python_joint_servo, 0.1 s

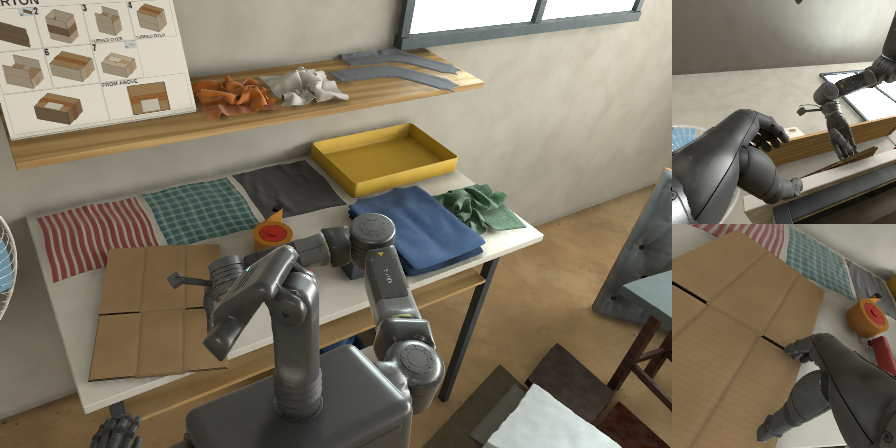R joints 105 26 -98 108 -118 84 -71, 515 -46 834, -7 16 -98, 93 -35 -12, 96, tips 15 -12 123, 21 106 124, 4 106 125, -13 107 122, -28 104 102. L joints 54 65 -118 112 59 91 -28, 334 179 802, 76 -65 0, 0 0 -100, 52, tips 15 -13 124, 21 -80 126, 4 -80 125, -12 -81 122, -27 -83 109. Torso joints 177. Base. Camera -346 271 1805, 65 -48 -60, -53 -84 10
right.servo_j([1.837, 0.458, -1.713, 1.891, -2.064, 1.472, -1.247])
right.gripper.move(0.096)
right.move_thumb(0.015, -0.012, 0.123)
right.move_index(0.021, 0.106, 0.124)
right.move_middle(0.004, 0.106, 0.125)
right.move_ring(-0.013, 0.107, 0.122)
right.move_little(-0.028, 0.104, 0.102)
left.servo_j([0.943, 1.129, -2.062, 1.958, 1.026, 1.587, -0.487])
left.gripper.move(0.052)
left.move_thumb(0.015, -0.013, 0.124)
left.move_index(0.021, -0.080, 0.126)
left.move_middle(0.004, -0.080, 0.125)
left.move_ring(-0.012, -0.081, 0.122)
left.move_little(-0.027, -0.083, 0.109)
torso.move(0.177)
base.move(0.000, 0.000, 0.000)

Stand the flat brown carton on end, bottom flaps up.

right.servo_j([1.831, 0.458, -1.711, 1.925, -2.050, 1.492, -1.209])
right.move_middle(0.003, 0.101, 0.127)
left.servo_j([0.944, 1.130, -2.062, 1.959, 1.026, 1.586, -0.487])
left.move_thumb(0.015, -0.014, 0.124)
